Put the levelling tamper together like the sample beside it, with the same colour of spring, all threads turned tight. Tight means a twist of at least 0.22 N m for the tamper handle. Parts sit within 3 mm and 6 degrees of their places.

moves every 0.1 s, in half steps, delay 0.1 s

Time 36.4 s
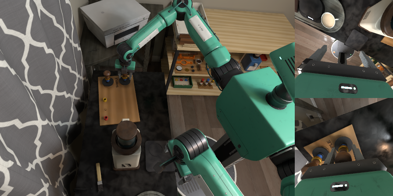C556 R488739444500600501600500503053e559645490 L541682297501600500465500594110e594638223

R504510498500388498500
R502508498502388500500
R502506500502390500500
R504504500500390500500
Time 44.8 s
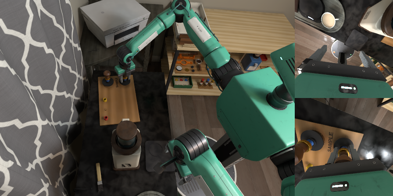C556 R488744443500600501590500544038e557648490 L541682297501600500465500594110e594639223

R504512504500612502500
R506512504500612502500
R506512504500612502500
R506512502500612502500
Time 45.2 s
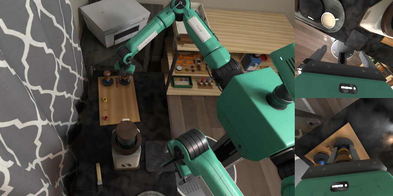C556 R487744443500600501593500464038e556645488 L541682297501600500465500594110e594638223

R506512502500612502500
R506512502500612502500
R508512502500612502500
R508512502502612502500
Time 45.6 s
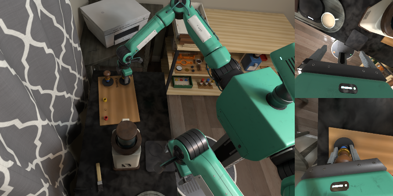C556 R487744443500600500537500407038e555641486 L541682297501600500465500594110e594638223

R508512502502612500500e487478479
R508512502500612500500
R508510500500612502500
R508510500502612502500
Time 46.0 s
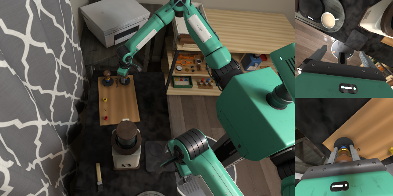C556 R487744444500600500457500410038e554636482 L541682297501600500465500594110e594638223

R506510498500612500500
R506510498500612500500
R506510498500612502500
R506510498500612502500
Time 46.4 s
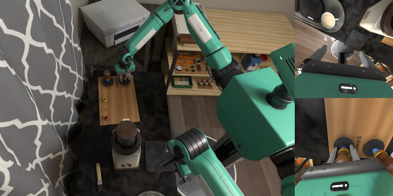C556 R488744444500600500405500470038e551628476 L541682297501600500465500594110e594638223

R504510498500610502500
R504510498500612502500
R502510500502604502500
R502510500502566500500
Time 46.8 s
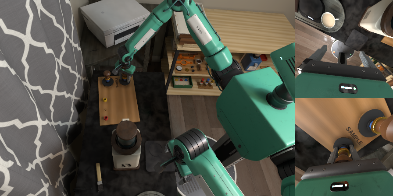C556 R488744444500600500413500549038e548621466 L541682297501600500465500594110e594638223

R502510500502526500500
hold
hold
R502500500502484500516e500506508
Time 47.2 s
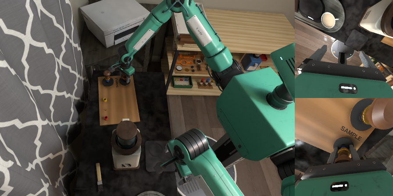C556 R488744444500600500424500565038e546618462 L541682297501600500465500594110e594638223

R502492500502462500500
R502490500502432500500
R506492500502404500500
R504496498502390500500
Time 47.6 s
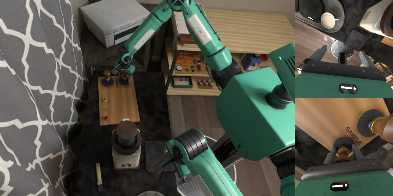C556 R488743444500600500405500533054e548620466 L541682297501600500465500594110e594638223

R502498500502390500500
R502498500500390500500
R502498498500388500500
R502498498500388500500
